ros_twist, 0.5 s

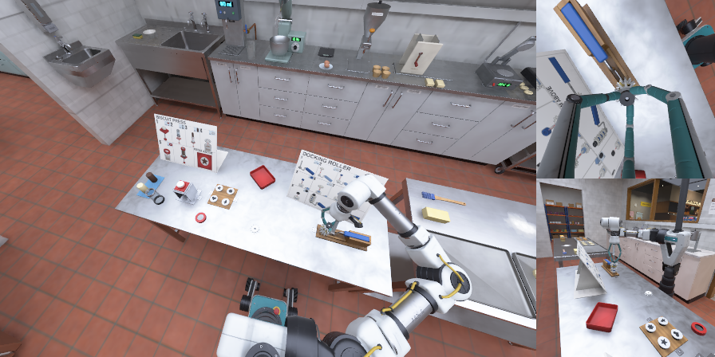R 491 -215 123, 0 0 -100, -36 93 0, 24, tips 0 -17 198, 22 3 199, -7 15 198. Camera 152 6 951, 54 12 -83, 20 -98 -1

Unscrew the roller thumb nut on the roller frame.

twist: {linear: {x: -0.001, y: -0.001, z: -0.001}, angular: {x: 0.00, y: 0.00, z: 0.87}}
gripper: {position: 0.008}
thumb: {thumb_x: 0.000, thumb_y: 0.000, thumb_z: 0.000}
index: {index_x: -0.014, index_y: 0.011, index_z: -0.002}
middle: {middle_x: -0.013, middle_y: -0.013, middle_z: 0.004}
